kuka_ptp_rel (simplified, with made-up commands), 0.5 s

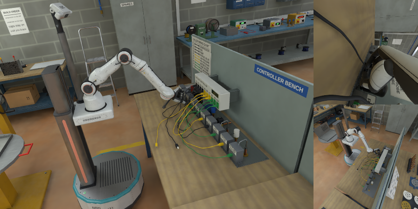R joints 13 51 95 -67 -55 -9, 796 11 28, 78 0 -63, 0 100 0, 7, tips 24 46 154, 25 87 156, 9 62 99, -14 58 86, -31 57 78. Torso joints 546. Base. Camera 284 -1569 912, 14 87 -47, 97 -22 -11

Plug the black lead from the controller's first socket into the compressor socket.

PTP_REL {A1 0.19, A2 -0.40, A3 0.98, A4 0.42, A5 -0.22, A6 -0.69}
GRIP(4.4)
SET_thumb({thumb_x 0.1, thumb_y 2.6, thumb_z 0.2})
SET_index({index_x 0.5, index_y -1.9, index_z 1.1})
SET_middle({middle_x -0.5, middle_y -0.5, middle_z 3.5})
SET_ring({ring_x 0.0, ring_y -0.1, ring_z 3.0})
SET_little({little_x 0.7, little_y -0.2, little_z 1.8})
